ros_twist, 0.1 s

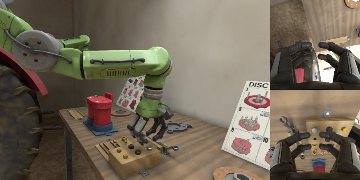R 504 -335 873, -1 14 -99, -100 0 1, 21, tips 18 -18 131, 18 19 131, -18 18 131, -18 -18 131. L 529 457 1032, 0 0 -100, -24 -97 0, 15, tips 19 15 131, 18 -16 131, -18 -15 131, -18 16 131. Base. Camera 195 -734 1109, 54 83 -14, 84 -54 2

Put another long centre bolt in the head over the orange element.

right_twist: {linear: {x: 0.008, y: 0.006, z: -0.058}, angular: {x: 0.00, y: 0.00, z: 0.00}}
right_gripper: {position: 0.021}
right_thumb: {thumb_x: 0.000, thumb_y: 0.000, thumb_z: 0.000}
right_index: {index_x: 0.000, index_y: 0.000, index_z: 0.000}
right_middle: {middle_x: 0.000, middle_y: 0.000, middle_z: 0.000}
right_ring: {ring_x: 0.000, ring_y: 0.000, ring_z: 0.000}
left_twist: {linear: {x: 0.000, y: 0.000, z: 0.000}, angular: {x: 0.00, y: 0.00, z: 0.00}}
left_gripper: {position: 0.015}
left_thumb: {thumb_x: 0.000, thumb_y: 0.000, thumb_z: 0.000}
left_index: {index_x: 0.000, index_y: 0.000, index_z: 0.000}
left_middle: {middle_x: 0.000, middle_y: 0.000, middle_z: 0.000}
left_ring: {ring_x: 0.000, ring_y: 0.000, ring_z: 0.000}
cmd_vel: {linear: {x: 0.000, y: 0.000}, angular: {z: 0.00}}
